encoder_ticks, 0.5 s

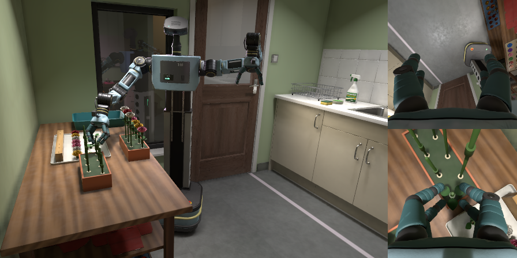R joints 43 24 -26 65 27 -64 104, 692 -300 131, 57 -2 -82, -3 -100 0, 25, tips 19 -21 131, 19 20 131, -19 21 131, -19 -21 131. L joints 126 79 -99 95 -81 116 -73, 406 450 417, 0 0 -100, 0 -100 0, 112, tips 19 66 131, 19 -66 131, -19 -66 131, -19 66 131. Torso joints 751. Base. Camera 1879 254 578, -96 -6 -29, -8 100 3
2535,2325,1753,2785,2356,1315,3231,25,19,-21,131,19,20,131,-19,21,131,-19,-21,131,3485,2952,921,3124,1128,3368,1213,112,19,66,131,19,-66,131,-19,-66,131,-19,66,131,751,0,0,2048

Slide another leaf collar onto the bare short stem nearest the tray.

2547,2332,1759,2812,2361,1280,3233,28,19,-22,131,19,22,131,-19,22,131,-19,-22,131,3485,2953,921,3124,1128,3368,1213,112,19,66,131,19,-66,131,-19,-66,131,-19,66,131,751,0,0,2048
